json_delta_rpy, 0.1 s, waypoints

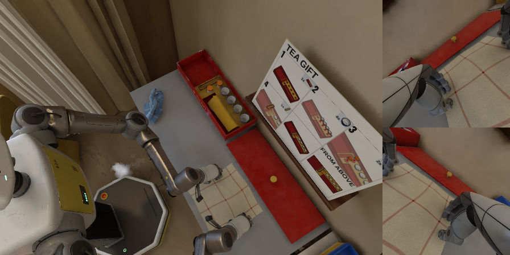R 578 -381 16, 0 0 -100, 100 1 0, 30, tips 15 28 134, 25 74 135, 6 74 135, -12 74 131. L 582 -164 15, 0 0 -100, -100 -1 0, 18, tips 16 -36 132, 25 -70 134, 7 -71 134, -11 -69 131. Base. Camera 448 -347 1169, 14 37 -92, 88 -48 -6

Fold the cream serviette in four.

{"right": {"position": {"x": -0.2, "y": 0.1, "z": -2.1}, "rotation": {"roll": -0.1, "pitch": 0.5, "yaw": 0.4}, "thumb": {"thumb_x": -0.2, "thumb_y": -0.1, "thumb_z": 0.1}, "index": {"index_x": 0.0, "index_y": 0.1, "index_z": 0.1}, "middle": {"middle_x": 0.0, "middle_y": 0.1, "middle_z": 0.0}}, "left": {"position": {"x": -0.1, "y": 0.2, "z": -1.7}, "rotation": {"roll": 0.1, "pitch": 0.3, "yaw": 0.0}, "grip": 0.30, "thumb": {"thumb_x": -1.9, "thumb_y": 8.4, "thumb_z": 2.0}, "index": {"index_x": 0.0, "index_y": -4.9, "index_z": 1.4}, "middle": {"middle_x": 0.0, "middle_y": -4.2, "middle_z": 2.2}, "ring": {"ring_x": 0.0, "ring_y": -4.8, "ring_z": 0.0}}, "base": {"forward": -0.5, "left": -0.7, "turn_left": 0.0}}
